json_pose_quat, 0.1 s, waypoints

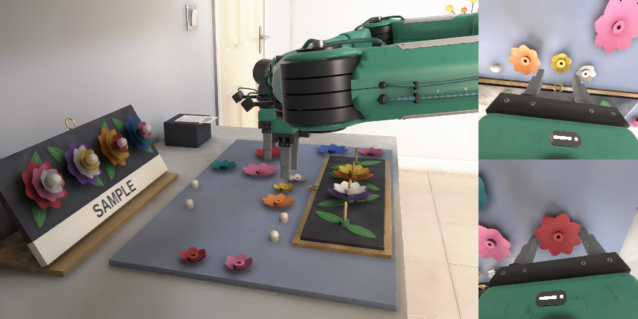R 665 -237 29, -1 1 -100, 9 -100 -1, 80. L 566 0 68, -1 1 -100, -6 -100 -1, 53. Base. Camera 390 943 418, 28 -90 -33, -96 -29 -2
{"right": {"position": [0.665, -0.237, 0.029], "rotation": [0.006, -0.999, -0.047, 0.003], "gripper": 0.080}, "left": {"position": [0.566, 0.000, 0.068], "rotation": [0.003, -0.999, 0.031, 0.005], "gripper": 0.053}, "base": [0.000, 0.000, 0.000]}

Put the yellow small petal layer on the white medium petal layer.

{"right": {"gripper": 0.079}, "left": {"position": [0.579, -0.005, 0.048], "rotation": [0.003, -0.999, 0.034, 0.001]}}
